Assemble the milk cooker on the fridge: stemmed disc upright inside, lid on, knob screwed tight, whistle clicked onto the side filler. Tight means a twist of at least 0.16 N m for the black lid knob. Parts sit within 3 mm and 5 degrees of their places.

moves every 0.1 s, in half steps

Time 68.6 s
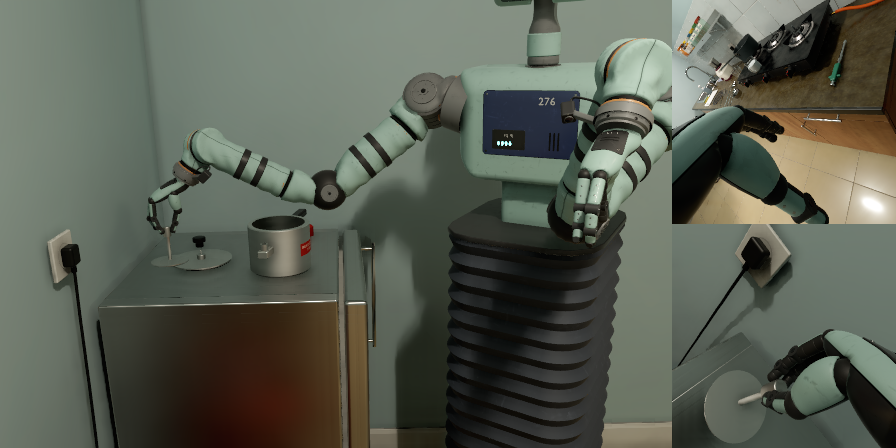C516 R407587568499600499401499488009t513527605i520548605m505551606e497574581 L578551424500600500557500582081t513510603i518411604m503410605e599565484

R596440547500538497500
R597446548500540497500
R597450548502540496500
R601454550502540496500
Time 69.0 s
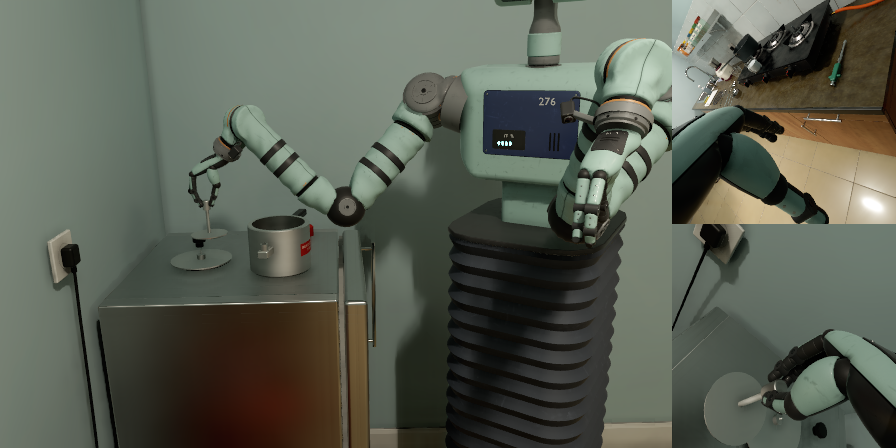C516 R428576579498600499401499517009t513527604i520548605m505551606e506581572 L578551423500600500557500582081t513510603i518411604m503410605e599565484

R604458551502542496500
R604464551502542496500
R602472549500542497500
R597488546500540497500e528510477
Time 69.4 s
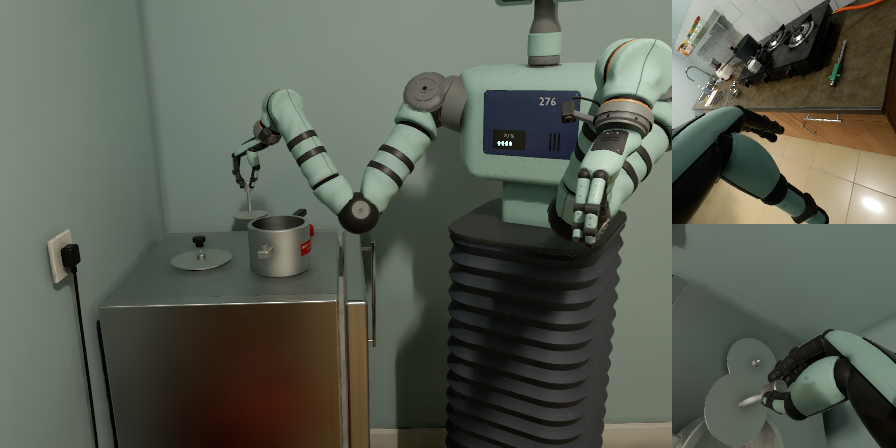C516 R450569591498600499412499547009t513527604i520548605m505551606e513582561 L578551423500600500557500582081t513510603i518411604m503410605e599565484

R587504541502534496500
R557514528502522496500
R528520514500512497500
R512514506
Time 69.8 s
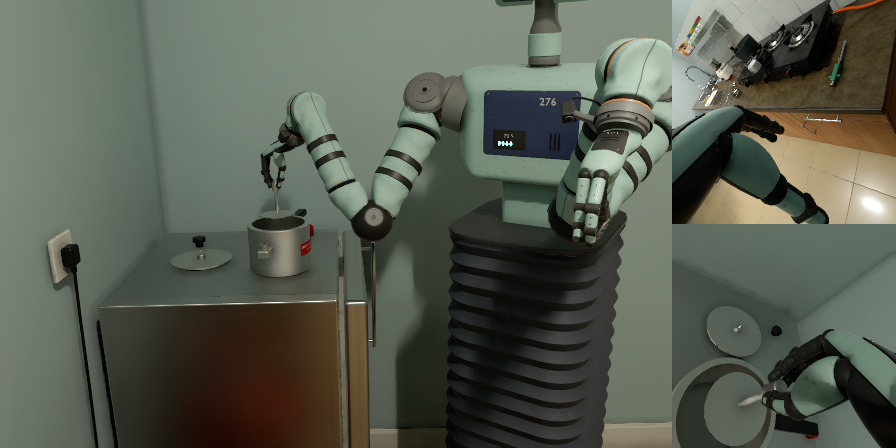C516 R463572597499600499422500562009t513527604i520548605m505551606e520586561 L578551424500600500557500582081t513510603i518411604m503410605e598565484

R504504502
hold
hold
hold
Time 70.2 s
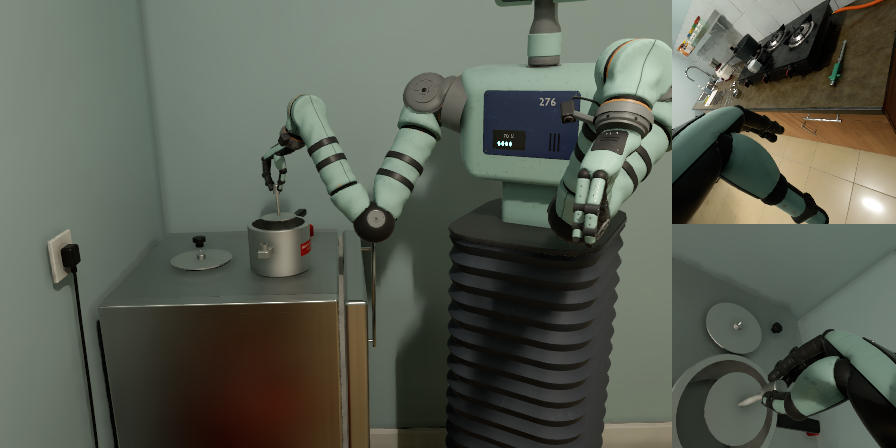C516 R463573597500600500422500562009t513527604i520548605m505551606e520587561 L578551423500600500557500582081t513510603i518411604m503410605e599565484

hold
hold
Rt500514495
R501496502
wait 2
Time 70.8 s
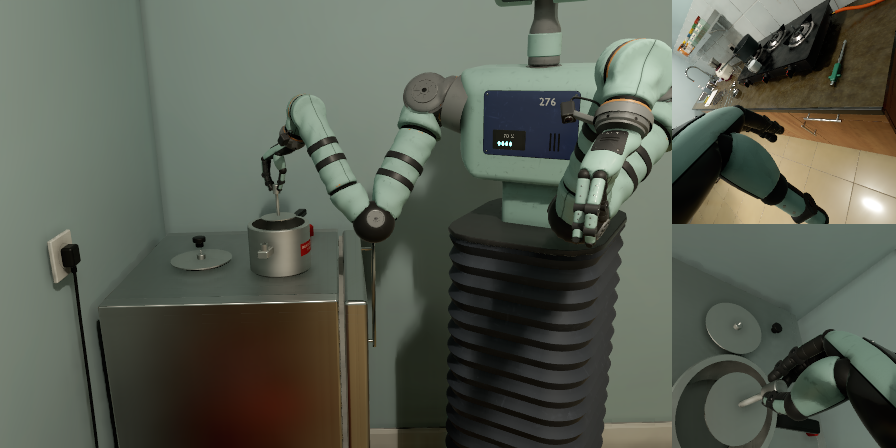C516 R463573597500600500422500562009t513527604i520548605m505551606e520587561 L578551423500600500557500582081t513510603i518411604m503410605e599565484

R504510499
R504528499
R503550500
R504572499e565544542
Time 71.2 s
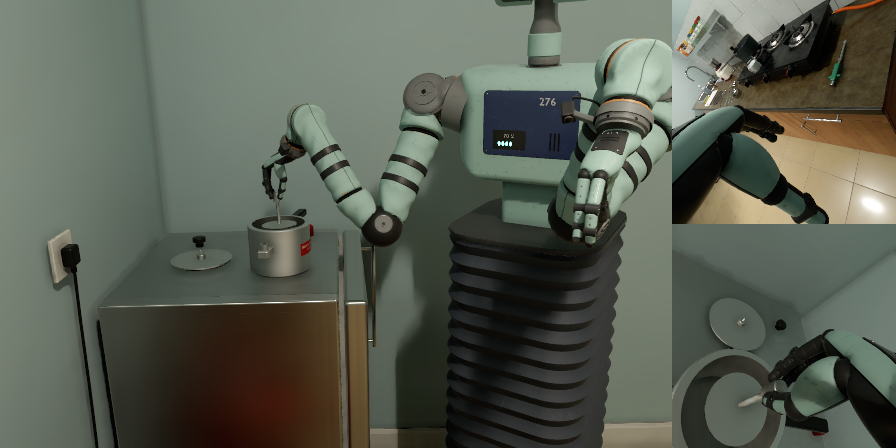C516 R463581597500600500422500562009t513527604i520548605m505551606e526591564 L578551423500600500557500582081t513510603i518411604m503410605e599565484

R504582499e572542552
R503580500e566536556
R503562500e550526555
R503540500e532518548
